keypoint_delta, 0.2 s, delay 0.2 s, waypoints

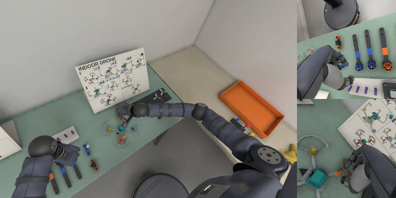R -34 818 394, -3 100 1, -82 -3 57, 0, tips 17 36 106, 19 53 108, 6 45 63, -10 42 56, -22 42 51. L -260 723 146, -44 82 37, -78 -55 31, 16, tips 15 -25 124, 15 -69 126, 7 -43 74, -10 -40 66, -21 -39 59. Base. Camera 845, 14 83 55, 99 -16 0

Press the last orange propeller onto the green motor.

R500499500504500497497500503t500500499i500499500m500500500r500500500l500500500 L499500499505502500498497502t499500500i500500499m500501499r500499499l500500500 B500500500
